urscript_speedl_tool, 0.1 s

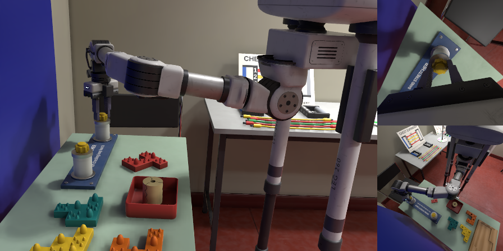R -281 375 1169, 0 100 1, 61 0 79, 35. Base. Camera 477, 2 32 95, 100 -5 0

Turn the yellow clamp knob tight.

speedl(in_tool([0.000, 0.000, 0.000, 0.00, 0.00, 0.12]), a=5)
rq_move(254)
set_base([0.000, 0.000, 0.00])
